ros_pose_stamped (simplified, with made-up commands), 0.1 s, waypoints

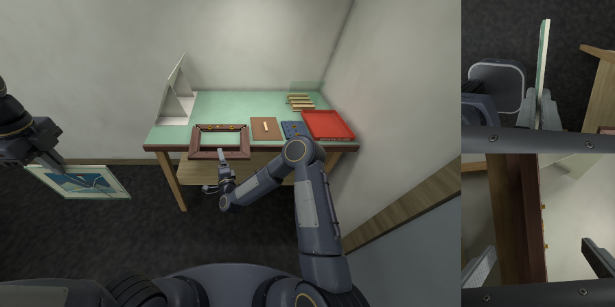R 573 47 870, 98 22 0, 0 0 100, 110. L 329 439 1111, 0 0 -100, 100 0 0, 6. Base. Head 0 46. Camera 53 1 1451, 70 0 -72, 0 -100 0
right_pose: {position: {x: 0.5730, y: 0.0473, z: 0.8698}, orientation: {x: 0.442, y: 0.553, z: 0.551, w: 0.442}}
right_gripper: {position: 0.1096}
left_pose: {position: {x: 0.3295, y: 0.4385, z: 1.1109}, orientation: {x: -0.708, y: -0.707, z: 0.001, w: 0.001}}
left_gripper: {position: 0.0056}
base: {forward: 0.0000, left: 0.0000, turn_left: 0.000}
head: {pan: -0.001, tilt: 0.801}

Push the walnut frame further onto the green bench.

right_pose: {position: {x: 0.5759, y: 0.0498, z: 0.8691}, orientation: {x: 0.442, y: 0.553, z: 0.551, w: 0.442}}
right_gripper: {position: 0.0696}
left_pose: {position: {x: 0.3299, y: 0.4385, z: 1.1110}, orientation: {x: -0.709, y: -0.705, z: 0.004, w: -0.002}}
left_gripper: {position: 0.0000}
base: {forward: -0.0008, left: 0.0000, turn_left: 0.000}
head: {pan: 0.002, tilt: 0.800}
